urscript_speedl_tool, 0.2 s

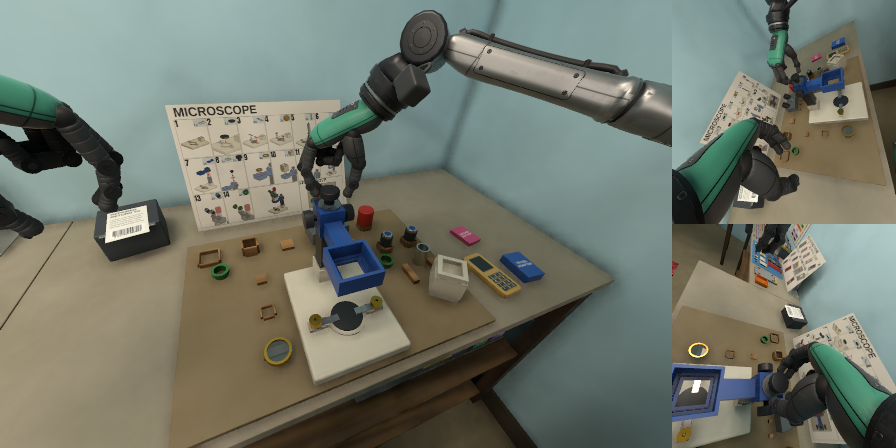R 4 206 366, 2 100 2, -99 2 16, 36, tips 15 22 124, 24 73 125, 6 72 125, -10 40 66, -21 39 59. L -240 143 195, -1 100 0, -57 0 -82, 39, tips 15 -20 124, 24 -73 126, 6 -74 126, -10 -40 66, -22 -39 59. Base. Head -14 26. Camera 440, 3 61 79, 100 -5 0

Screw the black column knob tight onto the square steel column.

speedl(in_tool([0.002, 0.005, 0.004, -0.01, 0.00, -2.01]), a=5) # right
rq_move(162) # right
set_thumb([0.000, 0.000, 0.000]) # right
set_index([-0.004, -0.006, 0.001]) # right
set_middle([0.000, 0.000, 0.000]) # right
set_ring([0.000, 0.000, 0.000]) # right
set_little([0.000, 0.000, 0.000]) # right
speedl(in_tool([0.000, 0.000, 0.000, 0.00, 0.00, 0.00]), a=5) # left
rq_move(152) # left
set_thumb([0.000, 0.000, 0.000]) # left
set_index([0.000, 0.000, 0.000]) # left
set_middle([0.000, 0.000, 0.000]) # left
set_ring([0.000, 0.000, 0.000]) # left
set_little([0.000, 0.000, 0.000]) # left
set_base([0.000, 0.000, 0.00])
set_head([0.00, 0.00])
